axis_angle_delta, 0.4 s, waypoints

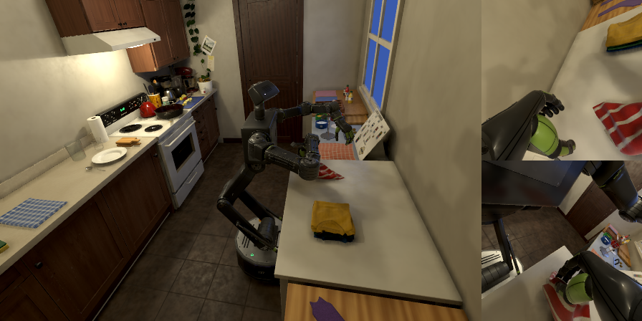R 269 14 955, -2 1 -100, -37 93 2, 0, tips 17 43 122, 22 59 126, 5 58 124, -13 54 122, -28 56 109. L 510 141 1033, -1 0 -100, -74 67 1, 60, tips 15 -9 124, 21 -84 125, 4 -84 125, -13 -84 122, -28 -87 109. Base. Camera 335 -1423 1795, -27 83 -49, 96 25 -11

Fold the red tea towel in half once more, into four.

right position: -3.1 -2.2 -2.0; rotation: -0.11 -0.01 0.99 6.1; thumb: 0.1 1.6 -0.7; index: -0.1 -1.2 -0.4; middle: 0.0 -0.3 -0.1; ring: 0.0 0.0 0.0; little: 0.0 0.0 0.0
left position: 0.0 0.0 0.1; gripper: 6.0; thumb: 0.0 0.0 0.0; index: 0.0 0.0 0.0; middle: 0.0 0.0 0.0; ring: 0.0 0.0 0.0; little: 0.0 0.0 0.0
